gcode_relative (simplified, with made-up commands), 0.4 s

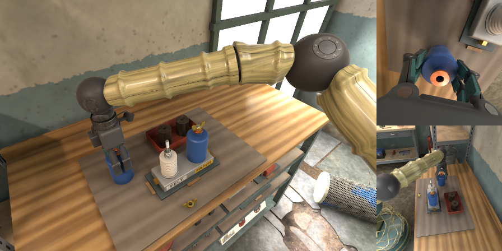R 705 324 95, -1 0 -100, -97 -26 1, 67. Camera 246 272 593, 71 -27 -65, -35 -94 1

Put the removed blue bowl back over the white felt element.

G91 G1 X-0.7 Y-3.4 Z74.9 A0.0 B0.0 C0.0 S60.6
